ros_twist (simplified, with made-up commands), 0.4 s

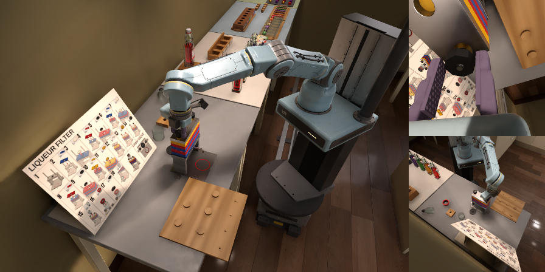R 749 22 1057, -1 -1 -100, -38 93 -1, 35. Base. Camera 1024 636 1689, -37 -62 -69, -87 50 1

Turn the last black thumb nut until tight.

twist: {linear: {x: -0.022, y: -0.024, z: -0.001}, angular: {x: 0.02, y: 0.02, z: 2.01}}
gripper: {position: 0.035}
cmd_vel: {linear: {x: 0.000, y: 0.000}, angular: {z: 0.000}}
